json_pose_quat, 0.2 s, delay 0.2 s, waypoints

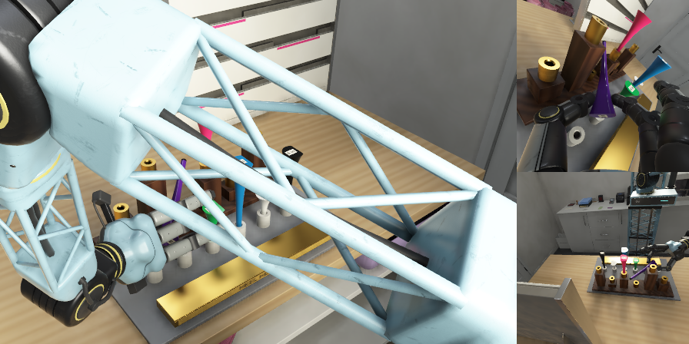R 748 95 98, 58 -73 -36, -56 -68 47, 26, tips 0 -25 175, 30 95 176, 0 24 178, -30 102 174. Camera 34 353 736, 70 -44 -57, -51 -86 3
{"arm": {"position": [0.748, 0.095, 0.098], "rotation": [0.371, 0.812, -0.151, 0.424], "gripper": 0.026, "thumb": [0.000, -0.025, 0.175], "index": [0.030, 0.095, 0.176], "middle": [0.000, 0.024, 0.178], "ring": [-0.030, 0.102, 0.174]}}

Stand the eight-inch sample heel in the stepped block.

{"arm": {"position": [0.747, 0.096, 0.106], "rotation": [0.341, 0.822, -0.174, 0.421], "gripper": 0.011, "thumb": [0.000, -0.014, 0.171], "middle": [0.000, 0.007, 0.172], "ring": [-0.030, 0.109, 0.170]}}
